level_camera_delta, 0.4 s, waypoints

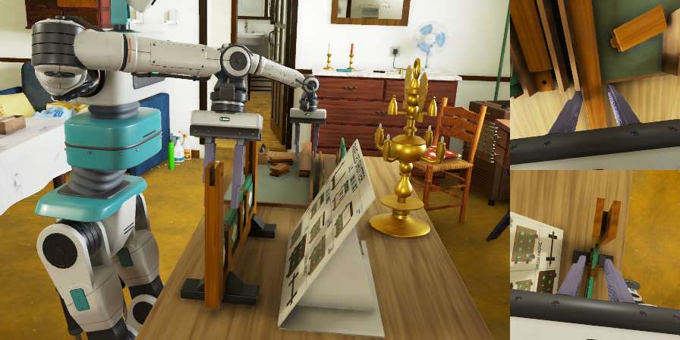R -53 348 944, -4 96 -29, -99 0 15, 39. L 202 514 1935, 0 100 1, -99 0 10, 52. Base. Camera 546, 1 29 96, 100 -3 0

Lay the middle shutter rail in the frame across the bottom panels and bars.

R500500500500500500500 L500502500499501500460 B500500500
